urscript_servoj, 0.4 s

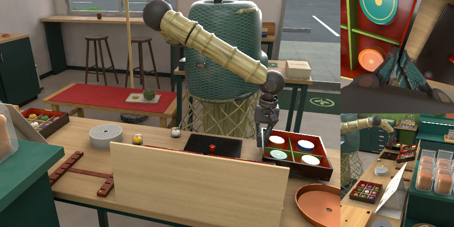R joints 110 -20 69 92 -70 -64 84, 453 412 899, 1 -3 -100, 34 -94 3, 6. Torso joints 638. Base. Camera 1440 684 1460, -74 -52 -42, -57 82 -1
servoj([1.9210, -0.3481, 1.2090, 1.6109, -1.2206, -1.1257, 1.4655])
rq_move(242)
set_torso([0.638])
set_base([0.000, 0.000, 0.0000])

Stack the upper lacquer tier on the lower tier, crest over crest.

servoj([1.9591, -0.2276, 1.2302, 1.7166, -1.2197, -1.1221, 1.4481])
rq_move(255)
set_torso([0.639])
set_base([0.000, 0.000, 0.0001])
